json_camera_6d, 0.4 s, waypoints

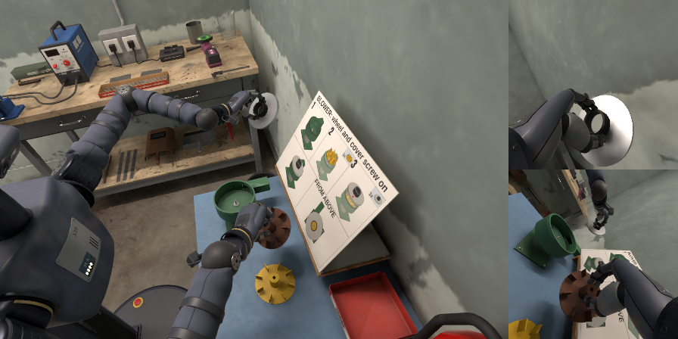R 30 146 734, 57 33 75, -7 -89 44, 19, tips 15 31 124, 23 66 125, 6 64 124, -10 43 56, -22 42 51. L 18 -225 1055, 67 18 72, -29 96 4, 46, tips 15 -16 124, 23 -77 125, 6 -77 125, -10 -43 56, -22 -42 51. Base. Camera 779, -12 -70 -70
{"right": {"position": [0.030, 0.146, 0.734], "rotation": [-0.817, 0.304, 0.490, -0.067, -0.894, 0.443], "gripper": 0.019, "thumb": [0.015, 0.031, 0.124], "index": [0.023, 0.066, 0.125], "middle": [0.006, 0.064, 0.124], "ring": [-0.010, 0.043, 0.056], "little": [-0.022, 0.042, 0.051]}, "left": {"position": [0.018, -0.225, 1.055], "rotation": [0.680, 0.232, -0.695, -0.288, 0.957, 0.037], "gripper": 0.046, "thumb": [0.015, -0.016, 0.124], "index": [0.023, -0.077, 0.125], "middle": [0.006, -0.077, 0.125], "ring": [-0.010, -0.043, 0.056], "little": [-0.022, -0.042, 0.051]}, "base": [0.000, 0.000, 0.000]}

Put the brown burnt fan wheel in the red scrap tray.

{"right": {"position": [0.075, 0.192, 0.680], "rotation": [-0.670, 0.042, 0.741, 0.151, -0.970, 0.192], "gripper": 0.004, "thumb": [0.016, 0.045, 0.119], "index": [0.023, 0.059, 0.123], "middle": [0.006, 0.059, 0.122], "ring": [-0.010, 0.043, 0.056], "little": [-0.021, 0.041, 0.051]}, "left": {"position": [0.018, -0.226, 1.056], "rotation": [0.680, 0.231, -0.696, -0.287, 0.957, 0.037], "gripper": 0.031, "thumb": [0.016, -0.039, 0.119], "index": [0.023, -0.066, 0.124], "middle": [0.006, -0.066, 0.123], "ring": [-0.010, -0.043, 0.055], "little": [-0.022, -0.042, 0.051]}, "base": [0.000, 0.000, 0.000]}
